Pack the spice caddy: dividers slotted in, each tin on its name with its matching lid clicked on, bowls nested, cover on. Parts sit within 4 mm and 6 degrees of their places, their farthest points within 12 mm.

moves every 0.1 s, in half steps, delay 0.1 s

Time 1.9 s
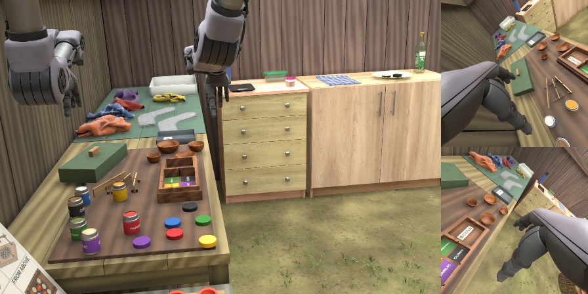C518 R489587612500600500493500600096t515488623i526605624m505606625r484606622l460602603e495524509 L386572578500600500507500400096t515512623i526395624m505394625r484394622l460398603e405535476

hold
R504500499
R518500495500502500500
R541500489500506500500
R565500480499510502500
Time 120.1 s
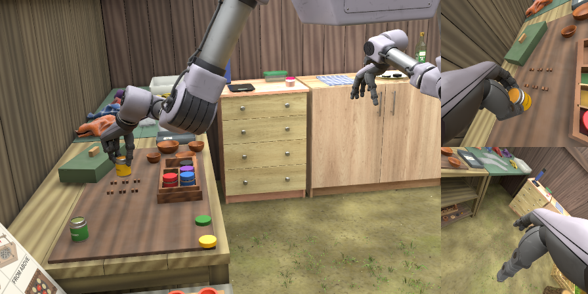C518 R620589631500600500470500595096t515488623i526605624m505606625r484606622l460602603e649562533 L425612575500600500576500435035t514477624i523427625m505427625r488458556l472460551e483557487

L589500552
L589500552
L587502551
L574516545
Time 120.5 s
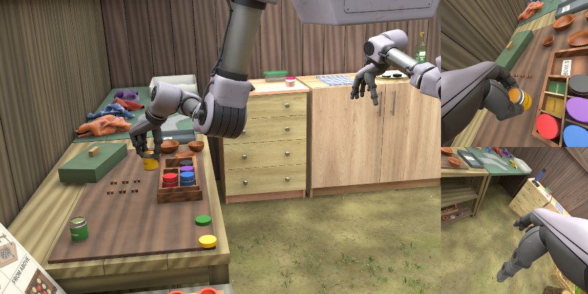C518 R620589631500600500470500595096t515488623i526605624m505606625r484606622l460602603e649562533 L444613585500600500576501435035t514477624i523427625m505427625r488457555l472460551e500564497

L560532537
L535536521
L514532508
L500518500
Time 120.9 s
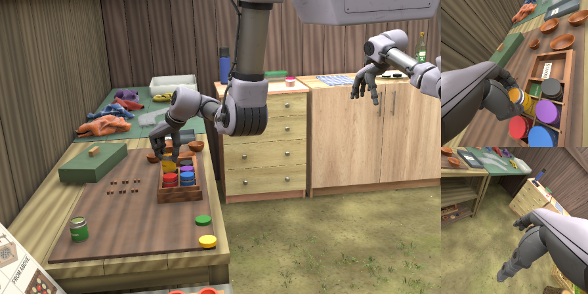C518 R620589631500600500470500595096t515488623i526605624m505606625r484606622l460602603e649562533 L453619590500600500576500435035t514477624i523427625m505427625r488457555l472460551e509565502

L498508499
hold
hold
hold
L501508498
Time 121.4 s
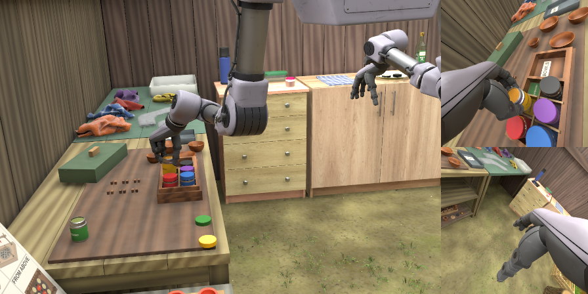C518 R620589631500600500470500595096t515488623i526605624m505606625r484606622l460602603e649562533 L453621590500600500576500435035t514477624i523427625m505427625r488457555l472460551e509565502

L504518495498500501500
L504530495
L501538498
L498536499
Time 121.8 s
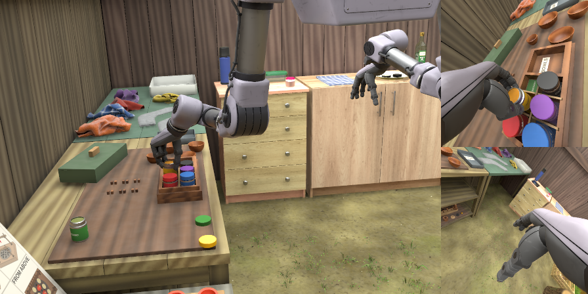C518 R620589631500600500470500595096t515488623i526605624m505606625r484606622l460602603e649562533 L453627589499600499576500435035t514477624i523427625m505427625r488457555l472460551e509565503

L500528500
L501518502
L499512502t504472491i499516496m500515495
Lt501490498i500505499m500505499
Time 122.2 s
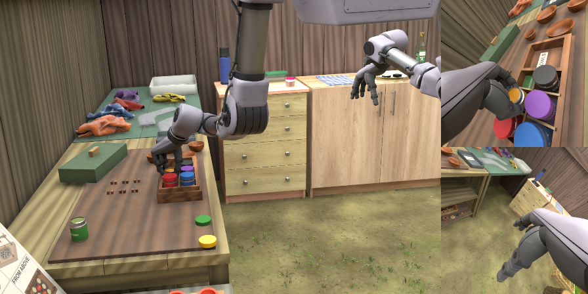C518 R620589631500600500470500595096t515488623i526605624m505606625r484606622l460602603e649562533 L453631590499600499576500435035t514477624i523427625m505427625r488457555l472460551e509565504

L499498498t500501500i500499500m500499500
L501498498
Li500499500m500499500
Lt500500499i500499500m500499500
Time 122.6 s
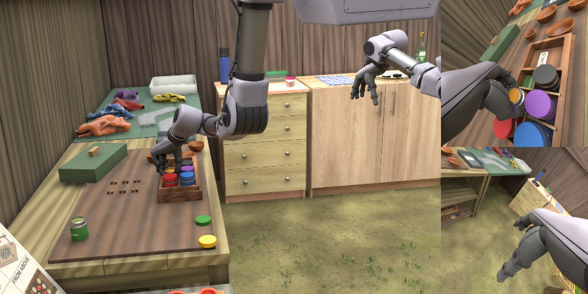C518 R620589631500600500470500595096t515488623i526605624m505606625r484606622l460602603e649562533 L453631589499600499576500435040t514480624i523425625m505425625r488457555l472460551e509565504

Lt500502500i500497500m500497500
Lt500507500i501493500m500493500r500501503l500501502
Lt501507500r500501505l501502505
Lt501504500i500497500m500497500r500501505l501502506
L500496500i500501500m500501500r500501505l500501505
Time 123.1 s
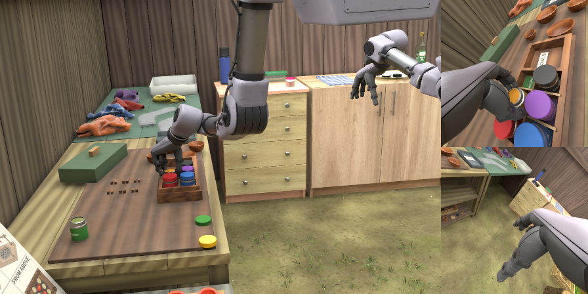C518 R620589631500600500470500595096t515488623i526605624m505606625r484606622l460602603e649562533 L453631590499600499576500435053t515486624i524419625m505419625r488458559l473462554e509565504

L500484500t500499500i500502500m500502500r500501505l500500504
L502468494t500502500i500499500m500499500r500501504
L509456476500496500500r500501503
L517456451501492498500
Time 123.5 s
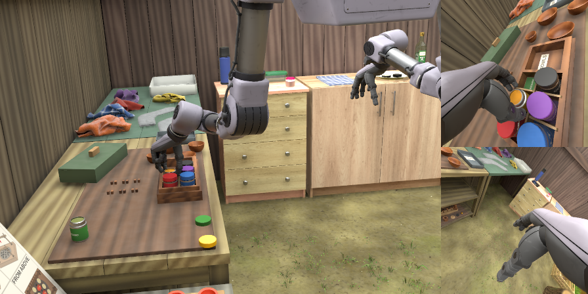C518 R620589631500600500470500595096t515488623i526605624m505606625r484606622l460602603e649562533 L453626589499600499576500435053t515487624i524419625m505419625r489459565l473462559e510565500

L527472425501488498500r500501501
L532492409500484500500
L537502400500482500500
L537502400500482500500
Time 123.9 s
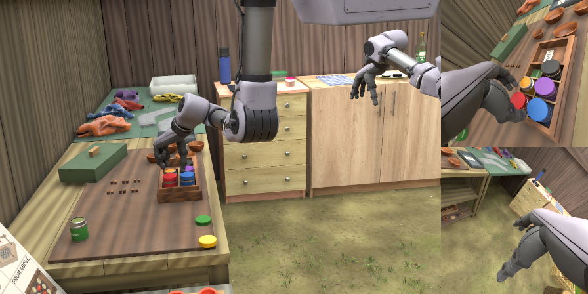C518 R620589631500600500470500595096t515488623i526605624m505606625r484606622l460602603e649562533 L458621575500600500581500442055t515488624i524418625m505418625r489460566l473462559e514565488

L537500400500484500500
L536502402498484499500
L536502402498482499500
L536502402500482500500
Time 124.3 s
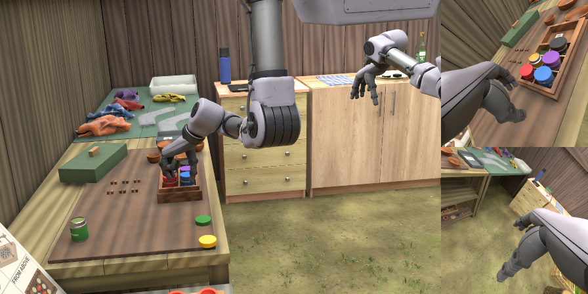C518 R620589631500600500470500595096t515488623i526605624m505606625r484606622l460602603e649562533 L465621553500600500588500452055t515488624i524418625m505418625r489460566l473462559e522561469

L535502404500484500500
L537502400501484498500
L537500400501482498500
L535500404500482500500
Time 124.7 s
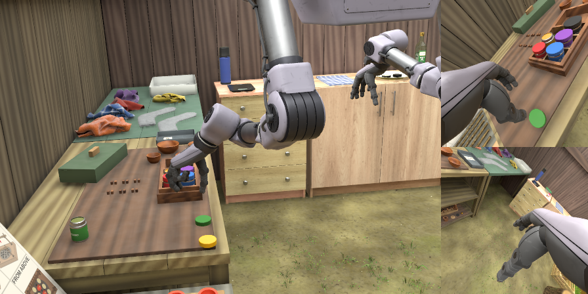C518 R620589631500600500470500595096t515488623i526605624m505606625r484606622l460602603e649562533 L474621529500600500594500466055t515488624i524418625m505418625r489460566l473462559e532549447

L535502404500484500500
L535510406500484500500
L528534421500486500500
L522554442500490500500
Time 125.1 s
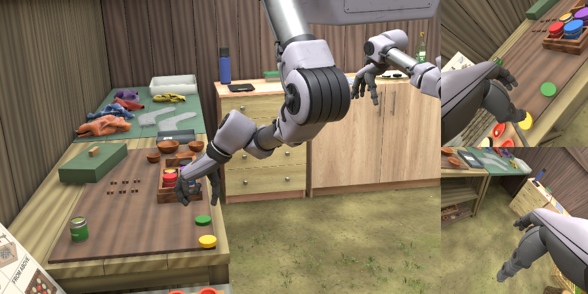C518 R620589631500600500470500595096t515488623i526605624m505606625r484606622l460602603e649562533 L481623509500600500597500478055t515488624i524418625m505418625r489460566l473462559e538539436

L511552470
L503538490
L498520499
hold
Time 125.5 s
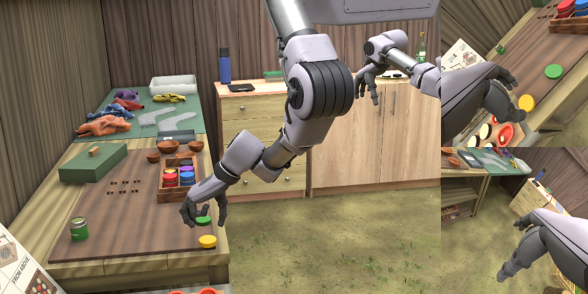C518 R620589631500600500470500595096t515488623i526605624m505606625r484606622l460602603e649562533 L483632503500600500598500481055t515488624i524418625m505418625r489460566l473462559e537539436

hold
hold
L499502502
L502510501500498500500
L502520501
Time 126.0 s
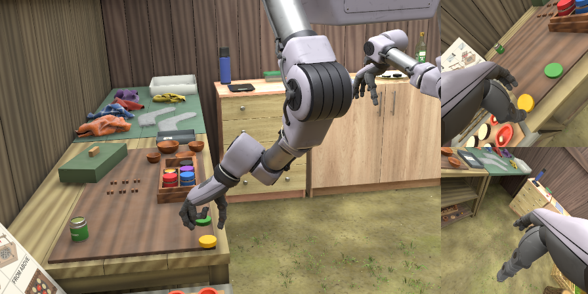C518 R620589631500600500470500595096t515488623i526605624m505606625r484606622l460602603e649562533 L482633503500600500598500481055t515488624i524418625m505418625r489460566l473462559e536540437

L502532501
L500538500498500499500
L499534502
L499524502t500498500i500502500m500502500
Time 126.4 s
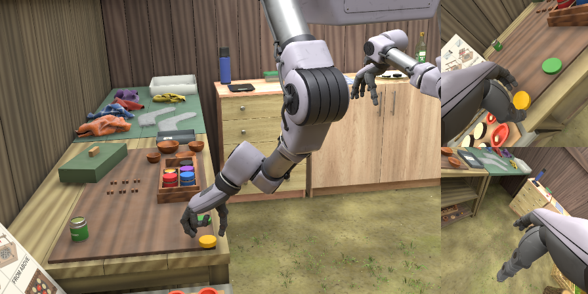C518 R620589631500600500470500595096t515488623i526605624m505606625r484606622l460602603e649562533 L483640503500600500598500481055t515488624i524418625m505418625r489460566l473462559e535543440

L500514500t500494500i500505500m500505500
L501508498m500505500
Lt500495500i500505500m500505500
Lt500496500i500505500m500505500
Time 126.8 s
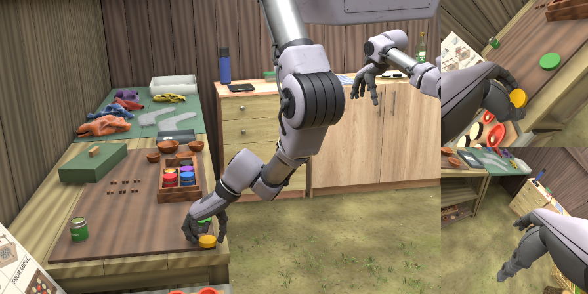C518 R620589631500600500470500595096t515488623i526605624m505606625r484606622l460602603e649562533 L483643503500600500598500481046t515483624i523423625m505423625r489460566l473462559e535544441

L500500500t500497500i500505500m500505500
Lt500496500i500505500m500505500
Lt500499500i500501500m500501500
Lt501483497i499507499m500507498r500500498l500500499
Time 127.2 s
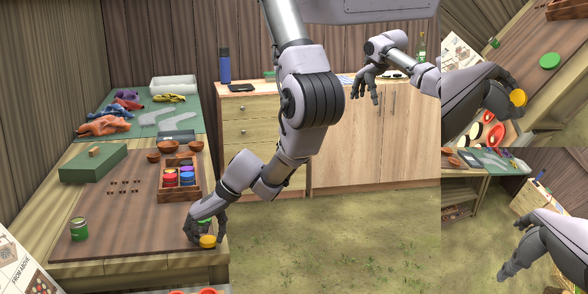C518 R620589631500600500470500595096t515488623i526605624m505606625r484606622l460602603e649562533 L483643503500600500598500481040t515482624i523427626m505427626r489460566l473462559e535544441

L500498500t503467490i499515496m500515494r500500497l500500497
L500484500t504457483i498521493m500521491r500500497
L500464500t504459484i498522493r500500497
L499436502t505458483i498523493m500523491r500500497l500500498
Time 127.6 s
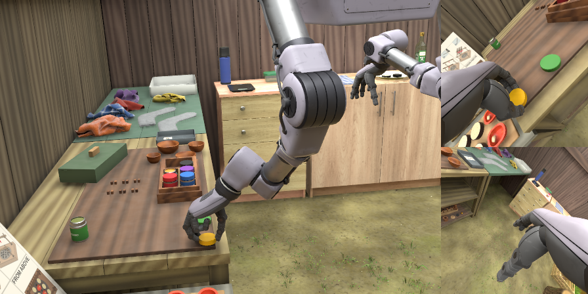C518 R620589631500600500470500595096t515488623i526605624m505606625r484606622l460602603e649562533 L483639503500600500598500481036t514479624i523428625m505428625r489460563l473462556e536543440

L497416510r500500497l500500498
L488416534500506500500r500500497l500500498
L477432562500512500500r500499497l500499498
L468456586500514500500
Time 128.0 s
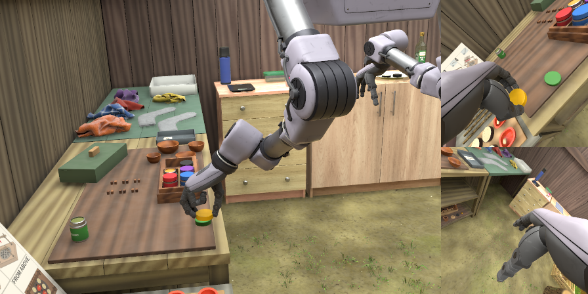C518 R620589631500600500470500595096t515488623i526605624m505606625r484606622l460602603e649562533 L480622510500600500597500477036t514479624i523428625m505428625r489460559l473462554e537540438

L464480598500516500500r500499498l500499498
L463494600500518500500
L463496600500518500500
L461496601500518500500t507458483r500499499l500499499
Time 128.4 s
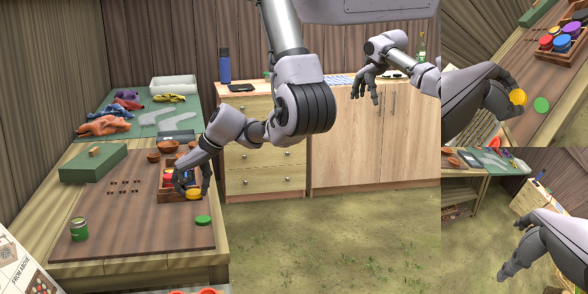C518 R620589631500600500470500595096t515488623i526605624m505606625r484606622l460602603e649562533 L473620531500600500594499465036t514479624i523428625m505428625r488459557l473461552e531552451

L463496602502518501500
L463496600502516501500
L463496602500518500500
L462494599500518500500
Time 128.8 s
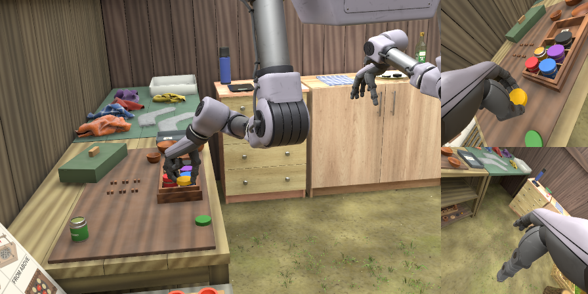C518 R620589631500600500470500595096t515488623i526605624m505606625r484606622l460602603e649562533 L467619550500600500589500455036t515479624i523428625m505428625r488458556l472460551e525559464

L461494601500518500500
L463496600500518500500
L463496600502518501500
L463494600502516501500
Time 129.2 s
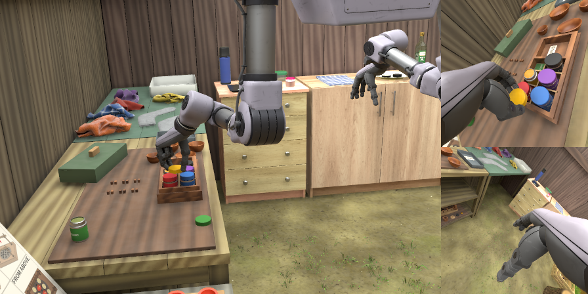C518 R620589631500600500470500595096t515488623i526605624m505606625r484606622l460602603e649562533 L458618575501600500581499441036t516479624i523428625m505428625r488458556l472460551e514565488

L466496590502514501500
L476506564500510500500
L488514534500506500500
L497512511
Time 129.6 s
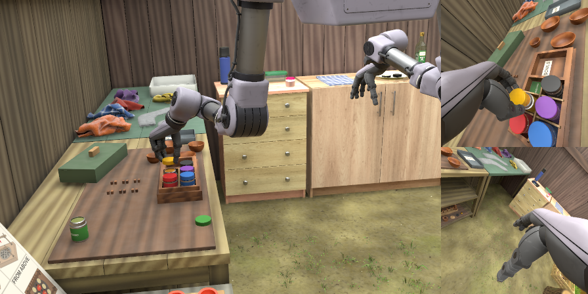C518 R620589631500600500470500595096t515488623i526605624m505606625r484606622l460602603e649562533 L453619589501600500576499435036t516479624i523428625m505428625r488458556l472460551e508565501

L499506502
hold
L500500500
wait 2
L500510500500502500500
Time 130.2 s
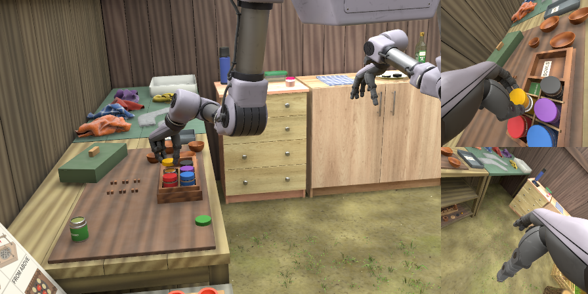C518 R620589631500600500470500595096t515488623i526605624m505606625r484606622l460602603e649562533 L453620590500600500576500435036t516479624i523428625m505428625r488458556l472460551e508565502

L500518500
L501520498
L502520499
L502518501t504458482m500521492r500499500l500500499
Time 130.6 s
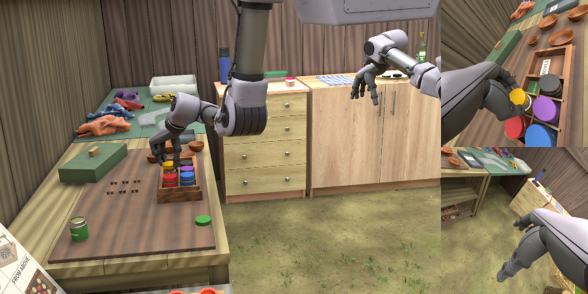C518 R620589631500600500470500595096t515488623i526605624m505606625r484606622l460602603e649562533 L453623590500600500576500434036t516479624i523428625m505428625r488458556l472460551e509565502

L500514500499500502500
L498512499
L500514500
L501514498
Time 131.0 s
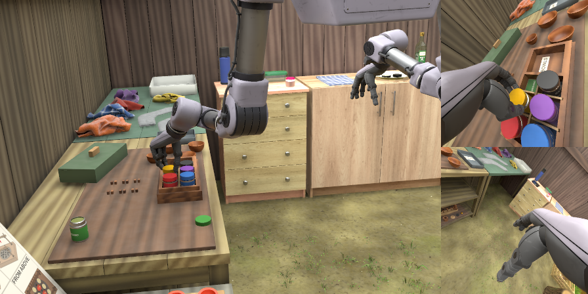C518 R620589631500600500470500595096t515488623i526605624m505606625r484606622l460602603e649562533 L453626590500600500576500434036t514479624i523428625m505428625r488457556l472460551e509565502

L502512499
L504518495
L506522494
L507528490
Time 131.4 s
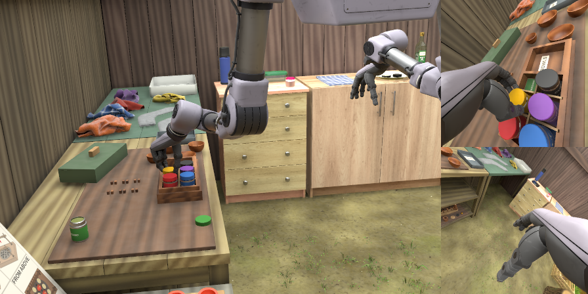C518 R620589631500600500470500595096t515488623i526605624m505606625r484606622l460602603e649562533 L453628590499600500575501434036t514479624i523429625m505428625r488457556l472460550e509565503

L508532488499500498500
hold
hold
L506514495498500499500
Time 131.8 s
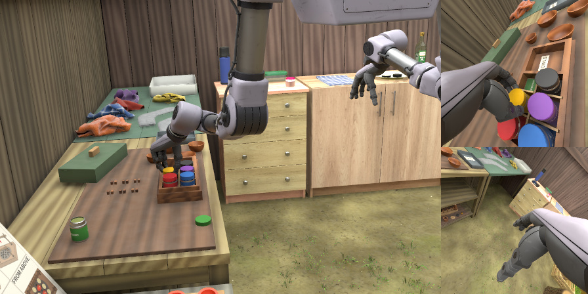C518 R620589631500600500470500595096t515488623i526605624m505606625r484606622l460602603e649562533 L453628590499600501575502434036t513480624i523429625m505429625r488457556l472460550e509565502

L502500499
L502496501500500500500
L499496502t504467490i499517496m500517495
L499498502t501488498i500506499m500506498
